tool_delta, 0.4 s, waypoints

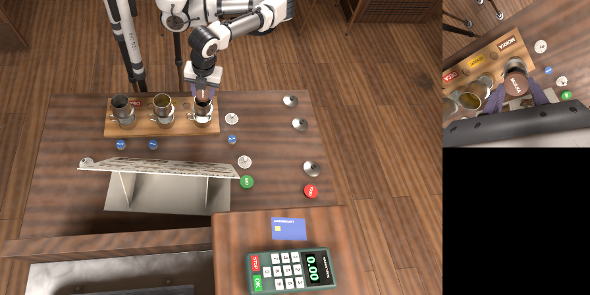R -3 783 589, 1 100 0, 98 -1 -18, 48. Base. Camera 973, 7 89 45, 100 -7 0

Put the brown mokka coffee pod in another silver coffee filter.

R501500518500500500494 B500500500
